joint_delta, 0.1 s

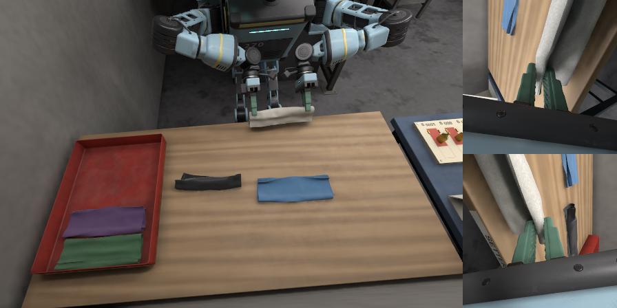R joints 146 30 -117 132 -139 82 24, 529 -113 931, 83 -1 -56, 56 -1 83, 12. L joints 137 31 -108 131 -143 87 17, 533 97 930, 83 -2 -56, -56 1 -83, 12. Torso joints 327. Base. Camera 1097 -232 1597, -51 2 -86, 10 99 -4

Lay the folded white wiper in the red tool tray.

R528507519469547474455488 L527506525467551474459488
